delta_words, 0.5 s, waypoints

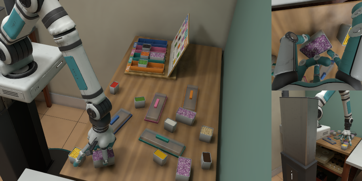R -115 907 700, 0 100 0, -27 0 96, 71, tips 0 -45 147, 110 -36 130, 25 35 146, -25 35 147, 20 7 94. Base. Camera 954, 1 64 77, 100 -2 0

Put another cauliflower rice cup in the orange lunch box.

R right 0 tipaway 0 close 33t500512500i502499498m493490500r507490500l500500500 B500500500
